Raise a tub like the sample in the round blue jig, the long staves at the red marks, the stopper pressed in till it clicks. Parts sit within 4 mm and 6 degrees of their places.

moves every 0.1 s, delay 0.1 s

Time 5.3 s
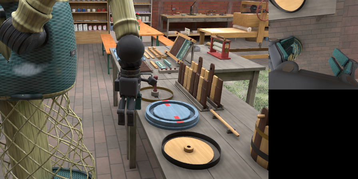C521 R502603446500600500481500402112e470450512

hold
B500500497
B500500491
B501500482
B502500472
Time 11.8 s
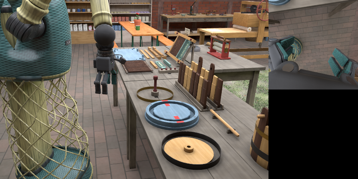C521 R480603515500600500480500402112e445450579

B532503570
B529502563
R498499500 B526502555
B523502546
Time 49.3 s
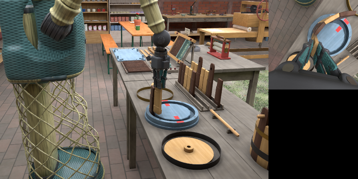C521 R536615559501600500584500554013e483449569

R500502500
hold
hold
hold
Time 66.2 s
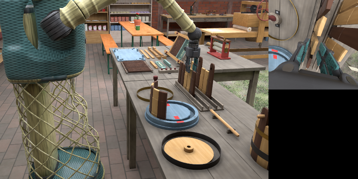C521 R598625660500600499598500519034e510489635

R500503500
hold
R500500500500500499466
hold
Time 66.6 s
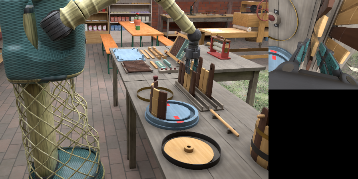C521 R598626659500600499598500519034e510490635

hold
hold
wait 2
R500498500
R500496500
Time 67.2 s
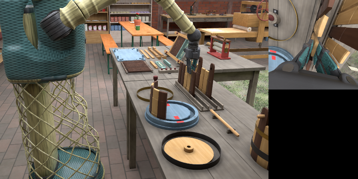C521 R598626659501600499598499519013e510490635

R500493500
R499490500
R499485500
R498482500
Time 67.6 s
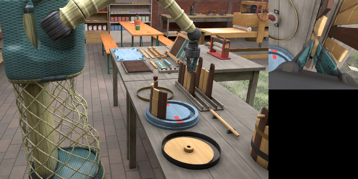C521 R598624659501600499598499519013e509488635

R491484498500497501500
R481487494500494501500
R475491485500491500500
R473494475500488500500e490476482
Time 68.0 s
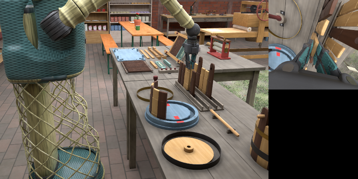C521 R594617658500600499597500523013e506481633

R476497464500486501500e494478473
R480498454500486501500e497480464
R484497447500485501500e498481457
R485497444500484501500e498484454
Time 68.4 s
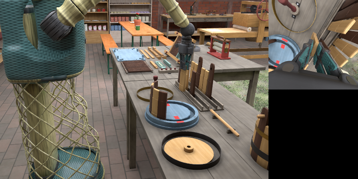C521 R583616643501600499591500542013e503471621

R485496442500484500500e497485452
R483497441500484500500e496486451
R483497441500483500500
R483498441499483501500
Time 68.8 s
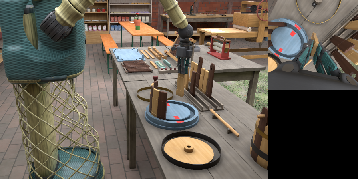C521 R576614618501600500578499563013e501464600

R485498441499483501500
R485498441500484500500
R485498441500484500500e487495449
R484498441499483500500e486497451
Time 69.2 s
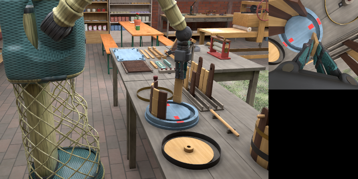C521 R569614592501600500559500581013e497461576

R485497443499484500500e484498451
R485498445500485501500e484500453
R486498450500486500500e483501457
R486499457499487500500
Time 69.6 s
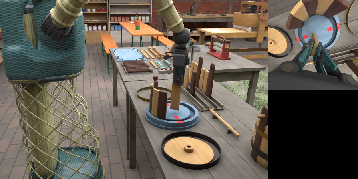C521 R562613567501600500538500593013e489460554

R488501466499490500500
R490502475499493500500
R494504485500496500500
R497505493500498500500
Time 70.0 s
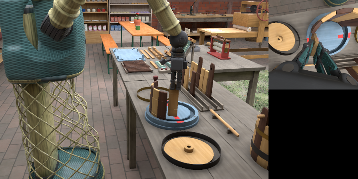C521 R556614551501600499522500597013e483461540

R499505498
R500502501
hold
hold
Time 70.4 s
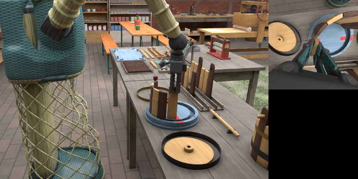C521 R555616549501600500521500598013e483462539

hold
R500500500
hold
hold
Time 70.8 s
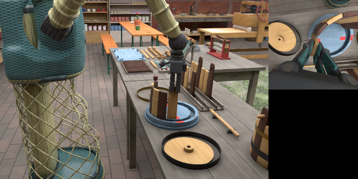C521 R555616549501600500521500598013e483462539

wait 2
R500499501
R500498501
hold
R499499501
hold
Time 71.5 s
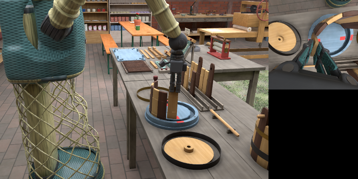C521 R555616549501600500521500598013e483462539

hold
R497502501
R495505501
R495507501
R497508501
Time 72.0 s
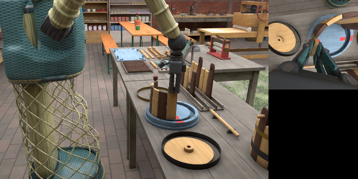C521 R554617549501600500521500598013e483462539

R498509500
R499510499
R499511499
R499510500
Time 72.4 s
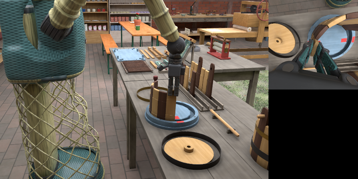C521 R553621549501600500521500598013e485464539

R499507501
R499504501
R499502501
hold
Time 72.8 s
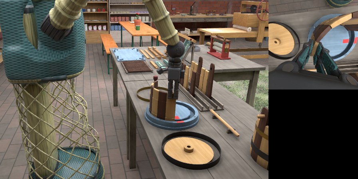C521 R553625549501600500521500598013e488466539

hold
R500500500500500500517
hold
hold
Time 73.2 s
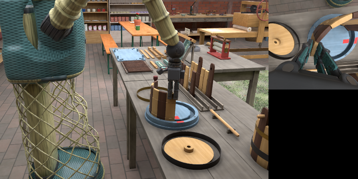C521 R553625549501600500521500598025e488466539

R500499501
hold
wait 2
R499498500
R499496500
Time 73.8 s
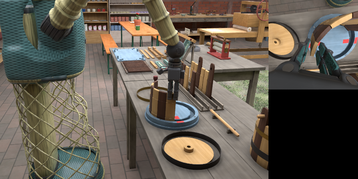C521 R553625549501600500521500598030e488466539

R500493501
R500490501
R500485501
R501481504
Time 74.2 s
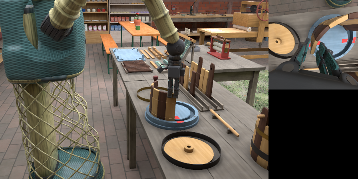C521 R553621549501600500521500598030e486465539

R505482516500504500500e498489515
R509486529500508500500
R514490541500510501500
R516494547500512501500
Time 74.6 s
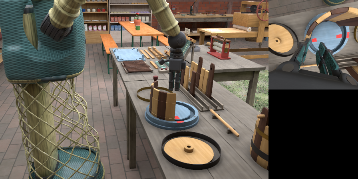C521 R556614557501600500528500596030e485460545

R516496552500514500500
R517496557500515499504
R518497561500515500500e516500554
R518498562500515500500e514503555
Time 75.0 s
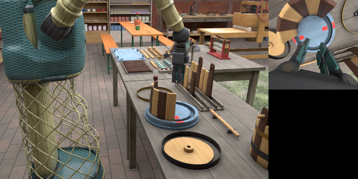C521 R564613581501600499548500588034e492459563

R519498561500516500500e512505552
R518498560501516500500e510506550
R518498560501516499500
R518499561501516499500
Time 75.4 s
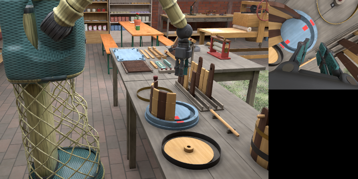C521 R573612607500600499568500574034e498461588

R518499562500516500500
R518499561500516500500
R518499560501516499500e502515549
R518499560501515499500
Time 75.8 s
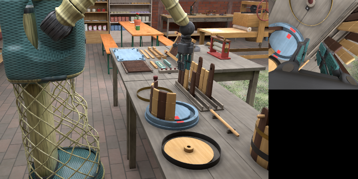C521 R581612634500600499584500555034e501466609

R518499560500515499500
R517500558500515500500
R516501553501514500500
R514501547501512499500e505520522
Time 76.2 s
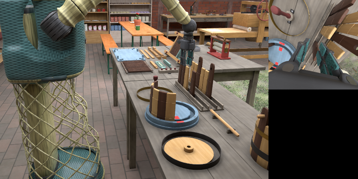C521 R589612660500600499594500534034e502475630

R512502537500510499500e507518512
R509504528500508500500e509516503
R505506518501505500500e508512500
R503506509e504507501
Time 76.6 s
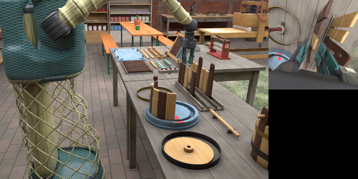C521 R594613676500600499598500520034e505483637

R501505503e502504501
R500503500500500499500e501501500
hold
hold
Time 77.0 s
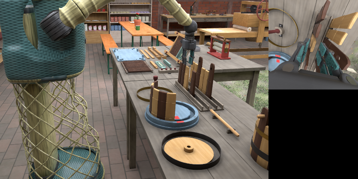C521 R595615677501600500598499519034e506485638

hold
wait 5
R500509499500501500500
R500519499
R500523500
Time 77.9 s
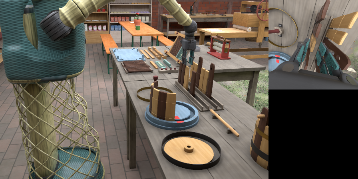C521 R595616677501600500598499519034e507486637

R500521501
R499514501
R499507500
R500503500
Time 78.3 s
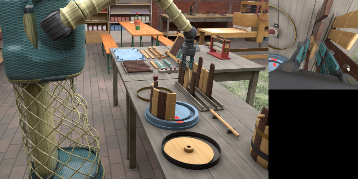C521 R595625677501600500598499518034e509491638

R500501500
hold
R500499500500500500466
hold
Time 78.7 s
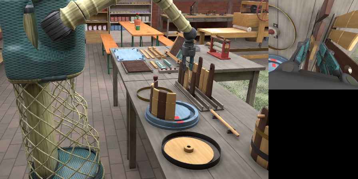C521 R595626677501600500598499518034e510492638

hold
hold
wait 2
R499499500
R499497500
